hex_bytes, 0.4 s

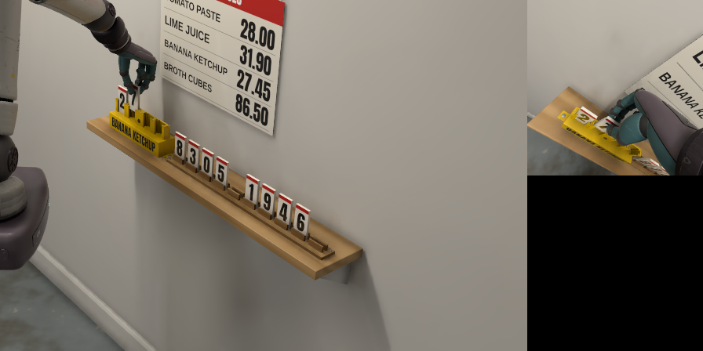R -258 759 1846, 1 100 0, 72 0 69, 4, tips 16 35 124, 24 55 125, 6 54 125, -10 41 64, -21 39 58. Camera 1737, 4 47 88, 100 -8 0

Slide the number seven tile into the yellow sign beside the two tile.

8098038F7802800816FBE800800800800800800800800800800800800800800800
